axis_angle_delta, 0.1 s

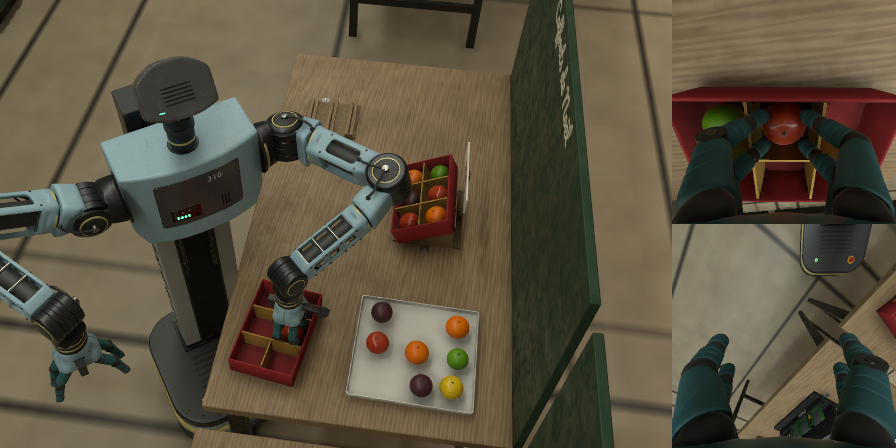R 387 -352 238, 0 0 -100, 0 100 0, 112, tips 19 -66 131, 19 66 131, -19 66 131, -19 -66 131. L 380 86 52, 0 0 -100, 71 -70 0, 31, tips 19 24 131, 19 -24 131, -19 -23 131, -19 24 131. Base. Camera 1198 -250 1581, -54 30 -79, 47 88 1

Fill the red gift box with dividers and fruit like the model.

right position: 0.0 0.0 0.0; rotation: -0.60 -0.80 -0.04 0.1; index: 0.0 0.0 0.0; middle: 0.0 0.0 0.0
left position: 0.1 0.2 1.4; gripper: 3.2; thumb: 0.0 -0.1 0.0; index: 0.0 0.0 0.0; middle: 0.0 -0.1 0.0; ring: 0.0 0.0 0.0
base: 0.0 0.0 0.0
